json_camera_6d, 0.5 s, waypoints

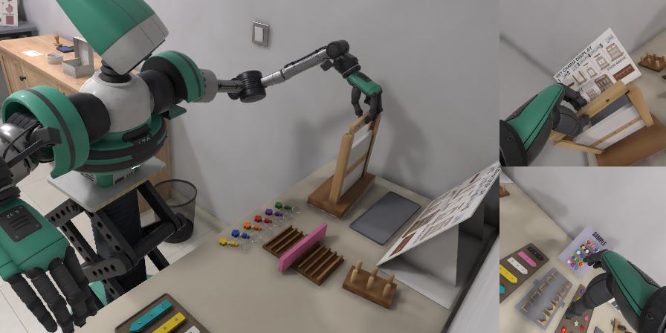R -258 166 508, -6 85 52, 85 32 -42, 96, tips 15 -12 123, 21 106 124, 4 106 125, -13 107 122, -28 104 102. L 347 -146 1145, 7 90 44, -77 -24 60, 4, tips 16 -40 122, 24 -59 125, 7 -58 125, -10 -43 56, -22 -42 51. Base. Camera 738, 6 -85 -52
{"right": {"position": [-0.258, 0.166, 0.508], "rotation": [0.527, -0.415, 0.742, 0.848, 0.320, -0.423], "gripper": 0.096, "thumb": [0.015, -0.012, 0.123], "index": [0.021, 0.106, 0.124], "middle": [0.004, 0.106, 0.125], "ring": [-0.013, 0.107, 0.122], "little": [-0.028, 0.104, 0.102]}, "left": {"position": [0.347, -0.146, 1.145], "rotation": [-0.640, 0.377, -0.669, -0.765, -0.237, 0.598], "gripper": 0.004, "thumb": [0.016, -0.040, 0.122], "index": [0.024, -0.059, 0.125], "middle": [0.007, -0.058, 0.125], "ring": [-0.010, -0.043, 0.056], "little": [-0.022, -0.042, 0.051]}, "base": [0.000, 0.000, 0.000]}

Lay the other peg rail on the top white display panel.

{"right": {"position": [-0.256, 0.166, 0.508], "rotation": [0.527, -0.414, 0.743, 0.848, 0.322, -0.422], "gripper": 0.096, "thumb": [0.015, -0.012, 0.123], "index": [0.021, 0.106, 0.124], "middle": [0.004, 0.106, 0.125], "ring": [-0.013, 0.107, 0.122], "little": [-0.028, 0.104, 0.102]}, "left": {"position": [0.348, -0.141, 1.148], "rotation": [-0.643, 0.372, -0.669, -0.764, -0.253, 0.594], "gripper": 0.000, "thumb": [0.019, -0.066, 0.108], "index": [0.021, -0.042, 0.118], "middle": [0.005, -0.042, 0.116], "ring": [-0.011, -0.043, 0.056], "little": [-0.022, -0.042, 0.051]}, "base": [0.000, 0.000, 0.000]}
